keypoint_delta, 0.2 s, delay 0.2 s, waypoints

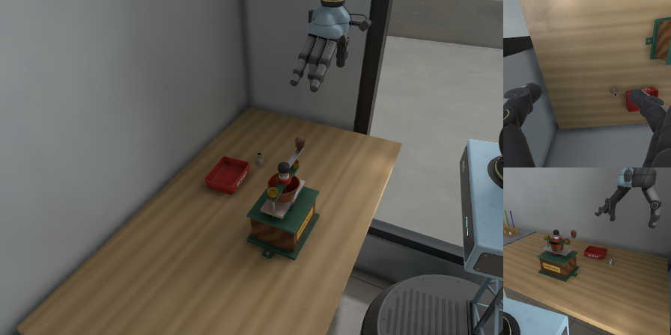R 185 450 962, 0 100 1, -63 1 -78, 124, tips 0 -76 176, 30 121 160, 0 71 178, -30 121 160. Camera 767, -4 63 77, 100 6 0

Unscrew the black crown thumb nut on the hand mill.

R451500411512501459484499537t500506500i500504497m500492500r500504497
